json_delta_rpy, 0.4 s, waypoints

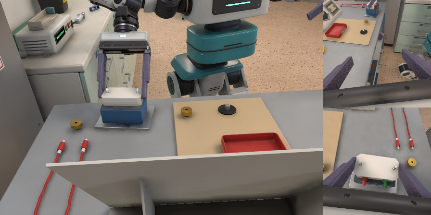R 417 -503 80, 59 -28 -76, -43 -90 0, 106. L 451 110 188, -9 -82 -56, -100 4 9, 128. Camera 1065 -589 449, -80 24 -55, 32 95 -6

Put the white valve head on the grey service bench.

{"right": {"position": {"x": 2.4, "y": 0.3, "z": 49.2}, "rotation": {"roll": 0.1, "pitch": 0.0, "yaw": 0.3}, "grip": 0.75}, "left": {"position": {"x": 0.0, "y": 0.2, "z": 0.0}}}
